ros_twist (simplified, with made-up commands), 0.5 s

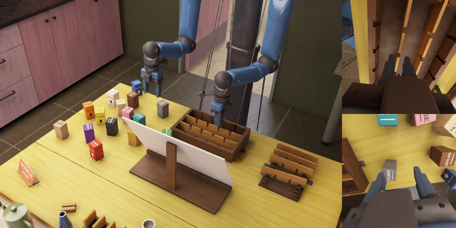R 435 -220 149, 1 0 -100, 0 -100 0, 62. L 400 122 88, 0 0 -100, 100 0 0, 20. Base. Camera 1581 624 1074, -67 -43 -60, -54 84 0

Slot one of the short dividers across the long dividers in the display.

right_twist: {linear: {x: 0.000, y: 0.000, z: 0.000}, angular: {x: 0.00, y: 0.00, z: 0.00}}
right_gripper: {position: 0.062}
left_twist: {linear: {x: -0.004, y: 0.230, z: 0.002}, angular: {x: 0.00, y: 0.00, z: 0.00}}
left_gripper: {position: 0.028}
cmd_vel: {linear: {x: 0.000, y: 0.000}, angular: {z: 0.000}}
